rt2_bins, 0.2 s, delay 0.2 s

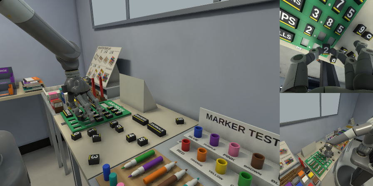R 432 280 923, 3 -8 -100, 34 -94 8, 22, tips 0 -24 176, 30 94 176, 0 21 178, -30 95 176. Base. Camera 152 -437 1253, 64 70 -32, 73 -68 -3

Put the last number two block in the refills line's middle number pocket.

0 122 135 120 129 128 102 243 128 128 128 128 128 128 128 128 128 128 128 128 128 128 128
